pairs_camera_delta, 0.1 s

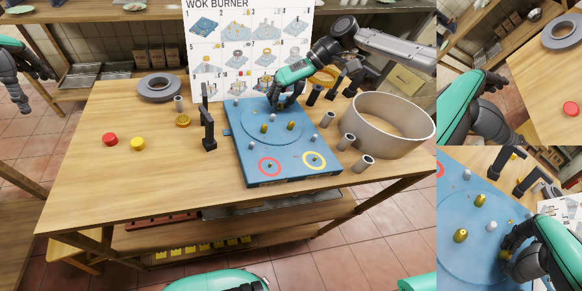R 193 -125 576, -3 63 77, -100 2 -5, 14, tips 15 31 124, 24 60 126, 7 60 125, -10 41 66, -22 39 59. L -380 -117 393, -2 63 78, 18 77 -61, 96, tips 15 12 123, 21 -106 124, 4 -106 125, -13 -107 122, -28 -104 102. Base. Head -10 42. Camera 422, 3 -63 -78

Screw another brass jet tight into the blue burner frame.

R: position x=+0 y=+1 z=+0 rotation rx=-0.7 ry=+15.7 rz=+18.8 grip=-14 thumb thumb_x=+0 thumb_y=+3 thumb_z=-1 index index_x=-1 index_y=-3 index_z=-1 middle middle_x=+0 middle_y=-2 middle_z=-1 little little_x=+0 little_y=+0 little_z=+0 | L: position x=+0 y=+1 z=+0 | base forward=+0 left=+0 turn_left=+0.0
